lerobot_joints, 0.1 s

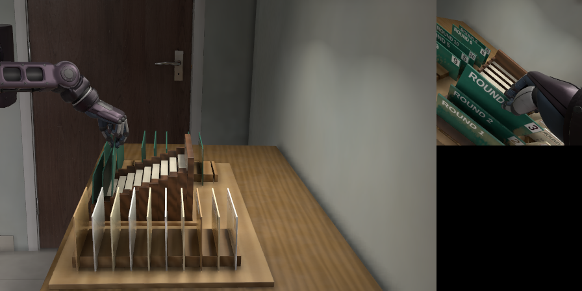R joints 107 89 -111 124 -113 47 -139, 443 -303 181, 9 13 -99, 99 8 11, 0, tips 12 33 104, 20 44 106, 5 43 106, -8 36 47, -18 35 43. Torso joints 652. Base. Camera 567 -1555 521, 10 96 -26, 100 -9 4
{"j1.pos": 107.0, "j2.pos": 89.3, "j3.pos": -110.9, "j4.pos": 124.4, "j5.pos": -112.9, "j6.pos": 47.3, "j7.pos": -138.8, "grip.pos": 0, "thumb_x.pos": 12.3, "thumb_y.pos": 32.7, "thumb_z.pos": 104.4, "index_x.pos": 19.9, "index_y.pos": 43.8, "index_z.pos": 106.0, "middle_x.pos": 5.5, "middle_y.pos": 43.3, "middle_z.pos": 105.5, "ring_x.pos": -8.2, "ring_y.pos": 36.2, "ring_z.pos": 46.9, "little_x.pos": -18.3, "little_y.pos": 35.3, "little_z.pos": 42.7, "t1.pos": 652.1, "forward.pos": 0.0, "left.pos": 0.0, "turn_left.pos": 0.0}

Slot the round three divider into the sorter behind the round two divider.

{"j1.pos": 106.3, "j2.pos": 89.3, "j3.pos": -111.3, "j4.pos": 124.1, "j5.pos": -113.5, "j6.pos": 46.3, "j7.pos": -139.1, "grip.pos": 0, "thumb_x.pos": 14.1, "thumb_y.pos": 46.6, "thumb_z.pos": 99.4, "index_x.pos": 18.2, "index_y.pos": 37.1, "index_z.pos": 103.6, "middle_x.pos": 4.3, "middle_y.pos": 35.7, "middle_z.pos": 101.9, "ring_x.pos": -8.3, "ring_y.pos": 36.4, "ring_z.pos": 46.7, "little_x.pos": -18.0, "little_y.pos": 35.3, "little_z.pos": 42.7, "t1.pos": 652.1, "forward.pos": 0.0, "left.pos": -0.2, "turn_left.pos": 0.0}
